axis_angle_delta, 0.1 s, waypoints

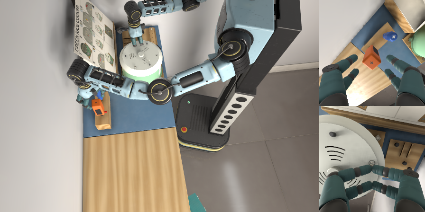R 517 -59 955, 0 0 -100, 48 -88 0, 0, tips 19 -8 110, 19 7 109, -19 6 108, -19 -6 108. L 604 360 1035, 0 0 -100, -44 -90 0, 62, tips 19 39 131, 19 -39 131, -19 -39 131, -19 39 131. Base. Camera 237 772 1971, 7 -42 -90, -98 -20 2

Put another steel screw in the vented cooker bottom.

right position: 0.1 0.0 -0.3; rotation: -0.60 0.73 0.32 0.2; thumb: 0.0 0.4 -0.4; index: 0.0 -0.4 -0.2; middle: 0.0 -0.3 -0.2; ring: 0.0 0.2 -0.2
left position: 0.0 0.0 0.0; rotation: 0.50 -0.72 -0.48 0.3; thumb: 0.0 0.0 0.0; index: 0.0 0.0 0.0; middle: 0.0 -0.1 0.0; ring: 0.0 0.1 0.0
base: 0.0 0.0 0.0
